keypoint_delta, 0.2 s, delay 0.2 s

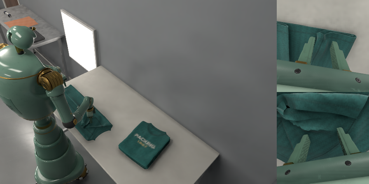R -324 1460 1211, 1 100 0, -21 1 98, 58. L -644 1445 1584, 11 99 12, 71 -16 69, 33. Base. Camera 1496, 4 68 73, 100 -5 0

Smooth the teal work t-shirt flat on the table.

R489513497501499501500499501 L500500500499500500499500500 B500500500
